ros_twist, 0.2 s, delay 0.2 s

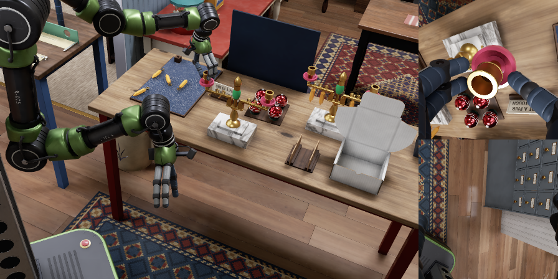R 343 -412 287, -17 -61 -77, -51 -62 60, 126, tips 0 -75 146, 12 74 147, -12 74 147. L 709 146 246, 10 -31 -95, -24 91 -33, 40, tips 0 29 145, 12 -28 146, -12 -28 147. Base. Camera 53 -1187 1221, 35 67 -66, 91 -42 5

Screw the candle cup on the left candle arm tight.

right_twist: {linear: {x: 0.000, y: 0.000, z: 0.000}, angular: {x: 0.00, y: 0.00, z: 0.00}}
right_gripper: {position: 0.126}
right_thumb: {thumb_x: 0.000, thumb_y: 0.000, thumb_z: 0.000}
right_index: {index_x: 0.000, index_y: 0.000, index_z: 0.000}
right_middle: {middle_x: 0.000, middle_y: 0.000, middle_z: 0.000}
left_twist: {linear: {x: 0.000, y: -0.005, z: 0.002}, angular: {x: -0.05, y: 0.04, z: 2.22}}
left_gripper: {position: 0.040}
left_thumb: {thumb_x: 0.000, thumb_y: 0.000, thumb_z: 0.000}
left_index: {index_x: 0.000, index_y: 0.000, index_z: 0.000}
left_middle: {middle_x: 0.000, middle_y: 0.000, middle_z: 0.000}
cmd_vel: {linear: {x: 0.000, y: 0.000}, angular: {z: 0.00}}
